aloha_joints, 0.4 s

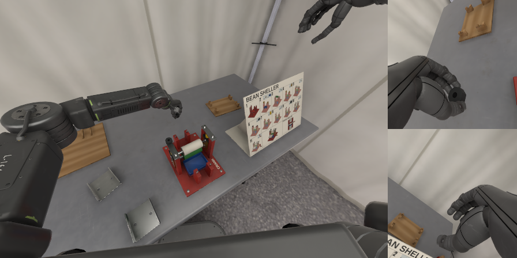R joints 111 72 -70 93 95 -75 4, 531 -361 1226, 28 10 -96, 90 33 29, 35, tips 12 15 104, 18 63 105, 3 63 105, -11 64 102, -23 65 92. L joints 86 26 -99 82 65 -47 39, 619 32 872, 0 0 -100, -87 49 0, 19, tips 13 -23 104, 20 -54 105, 4 -54 105, -8 -35 48, -18 -34 43. Torso joints 671. Base. Camera 131 -8 1336, 64 -6 -77, -9 -100 0
[1.499, 0.447, -1.723, 1.438, 1.132, -0.829, 0.678, 0.23, 0.013, -0.023, 0.104, 0.020, -0.054, 0.105, 0.004, -0.054, 0.105, -0.008, -0.035, 0.048, -0.018, -0.034, 0.043, 1.929, 1.251, -1.227, 1.617, 1.665, -1.301, 0.076, 0.43, 0.012, 0.015, 0.104, 0.018, 0.063, 0.105, 0.003, 0.063, 0.105, -0.011, 0.064, 0.102, -0.023, 0.065, 0.092, 0.671, 0.000, 0.000, 0.000]

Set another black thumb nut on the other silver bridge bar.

[1.649, 0.435, -1.664, 1.651, 1.236, -0.967, 0.697, 0.05, 0.014, -0.045, 0.097, 0.018, -0.043, 0.101, 0.005, -0.044, 0.101, -0.008, -0.036, 0.047, -0.018, -0.035, 0.043, 1.927, 1.253, -1.227, 1.619, 1.665, -1.298, 0.076, 0.44, 0.012, 0.015, 0.104, 0.018, 0.063, 0.105, 0.003, 0.063, 0.105, -0.011, 0.064, 0.102, -0.023, 0.065, 0.092, 0.672, 0.000, 0.000, 0.000]
